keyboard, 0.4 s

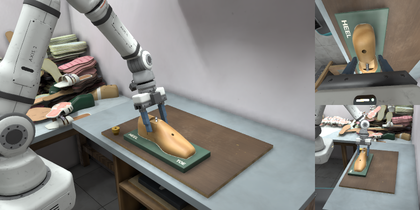R -19 482 934, 22 94 -24, 73 0 68, 64. Camera 568, -1 40 92, 100 4 0

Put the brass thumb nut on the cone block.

> a17 r41 w13 q16 j1
